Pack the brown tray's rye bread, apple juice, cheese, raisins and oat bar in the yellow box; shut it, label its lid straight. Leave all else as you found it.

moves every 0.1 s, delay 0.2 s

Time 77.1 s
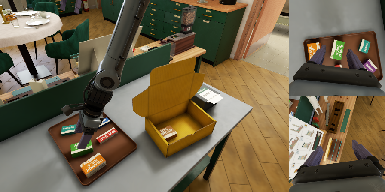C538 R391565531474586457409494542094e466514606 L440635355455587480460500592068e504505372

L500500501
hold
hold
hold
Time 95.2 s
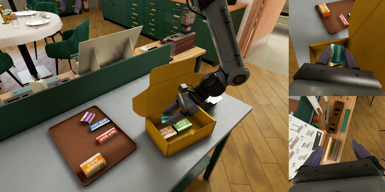C538 R391565531474586457409494542094e466513606 L524627375430571492488500599044e540513380

L500532500
L500525500
L501516500
L500510499
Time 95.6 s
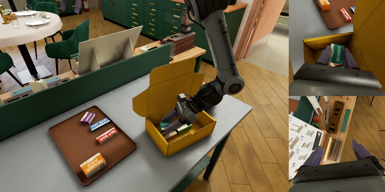C538 R391565531475586457409494542094e466513606 L523639375429570492488500599044e545523390

L500509500
hold
hold
hold
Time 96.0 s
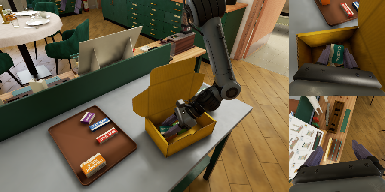C538 R391565531474586457409494542094e466513606 L524645375430571492488500599044e547529396

L500501500500500499514
hold
hold
hold
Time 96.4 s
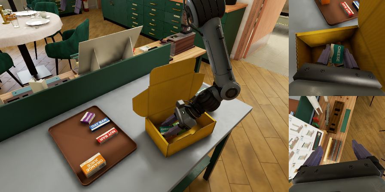C538 R391565531474586457409494542094e466513606 L524645375430571492488500599044e547529396

hold
hold
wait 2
L500488499
L499475499e488478471
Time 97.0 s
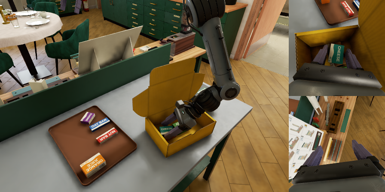C538 R391565531474586457409494542094e466513606 L524645375430571492488500599058e546529396

L498462497
L494458496500500501500
L482470485500500500500
L468487475500500499500
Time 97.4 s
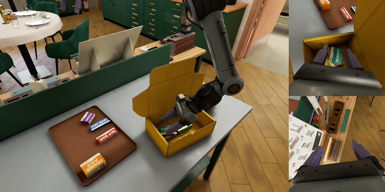C538 R391565531474586457409494542094e466513606 L523635374430571491488500599058e542520385

L458498472500501499500
L458503475501504498500
L456505478501505497500
L454505481500506497500
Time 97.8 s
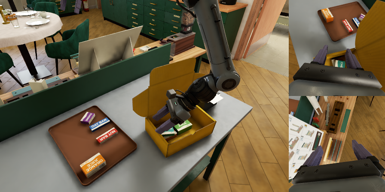C538 R391565531474586457409494542094e466513606 L511627365431572491488501599058e532510376

L453505487500506496500
L453504493500507495500
L451502499500507495500
L452502505500507495500
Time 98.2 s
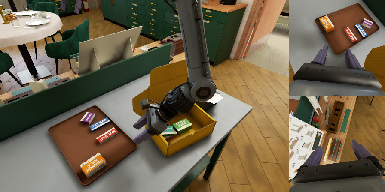C538 R391565531474586457409494542094e466513606 L491630356434575498497500600058e522507373

L453501513499507496500
L455499520499506496500
L458499526500506497500
L461499531500506498500
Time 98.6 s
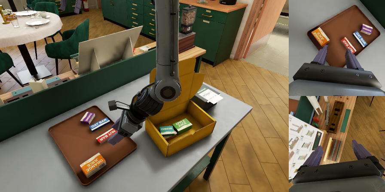C538 R391565531474586457409494542094e466513606 L470631358439579504508500600058e512502370

L465500535500506499500
L466500538500505500500
L469503541500504500500
L472505542500504501500
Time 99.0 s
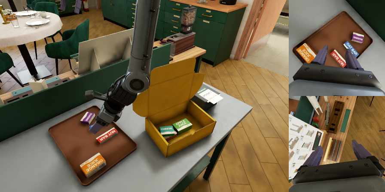C538 R391565531474586457409494542094e466513606 L452630371442581509517501599058e506500370

L474507542501503502500
L476509540501502502500
L481508533501502502500
L487506523
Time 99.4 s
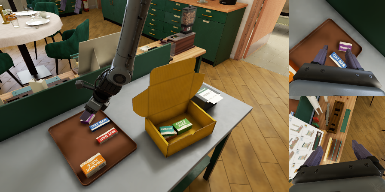C538 R391565531474586457409494542094e466513606 L439632389442580513522501597058e503505372

L494503511
L498501503
L500500500500500501500
hold
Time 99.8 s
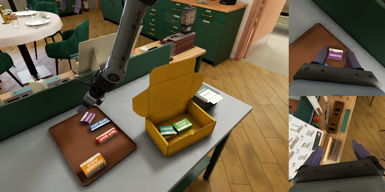C538 R391565532474586457409494542094e466513606 L433635400441579515524500597058e501511376

hold
hold
hold
L500500499500500500514
hold
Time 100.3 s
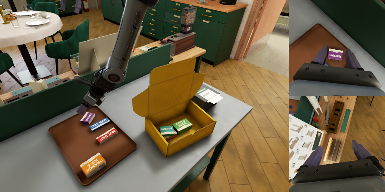C538 R391565531474586457409494542094e466513606 L433635400440579515524500597058e501511376

L500500500
hold
hold
hold
hold
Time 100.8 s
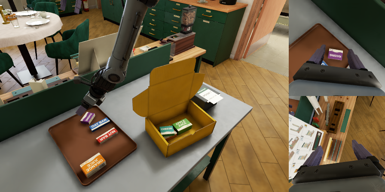C538 R391565531474586457409494542094e466513606 L433635399440579515524501597072e501511376

hold
L500510499
L500521499
L500523500
L500519499
L500517499500500499500
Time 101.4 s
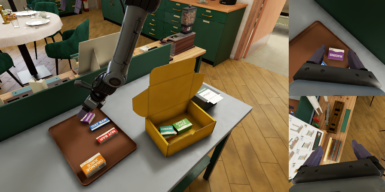C538 R391565531475586457409494542094e466513606 L433641399440579515524500597072e501515378

L500516500
L500515500
L501513500
L501508500
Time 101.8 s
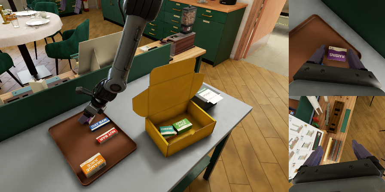C538 R391565531474586457409494542094e466513606 L432648399441579515524500597072e501522383

hold
hold
hold
L500500500500500500497
L500500500500500500496
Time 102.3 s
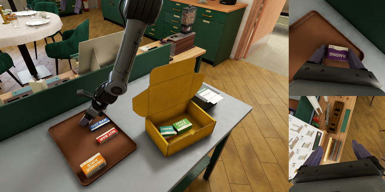C538 R391565531474586457409494542094e466513606 L433651399441579515524500597072e500525386

hold
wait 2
L500500500500500500497
hold
L500500500500500500497
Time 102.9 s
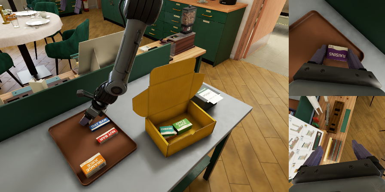C538 R391565531474586457409494542094e466513606 L433651399441579515524500597065e500525386

hold
L500500500500500500497
hold
hold
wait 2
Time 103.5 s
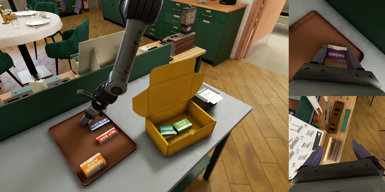C538 R391565531474586457409494542094e466513606 L433651399441579515524500597060e500525386

L500489500
L501477499
L507470491499500498500
L516469486499500496500
L525474476499500494500
